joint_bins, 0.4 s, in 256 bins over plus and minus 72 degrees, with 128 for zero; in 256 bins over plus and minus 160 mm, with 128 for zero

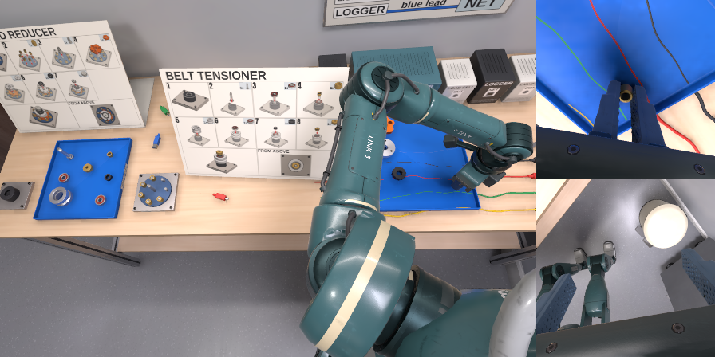R joints -17 126 17 112 -59 75 -152, 388 -354 256, 0 0 -100, 0 -100 0, 110. L joints 87 21 -110 92 -94 69 -36, 450 61 22, 0 0 -100, 95 -32 0, 13. Torso joints 433. Base. Camera -14 255 790, 28 28 -92, 52 -85 -10

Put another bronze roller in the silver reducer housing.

128 128 128 128 128 128 128 255 140 146 130 151 133 134 130 19 126 128 128 128
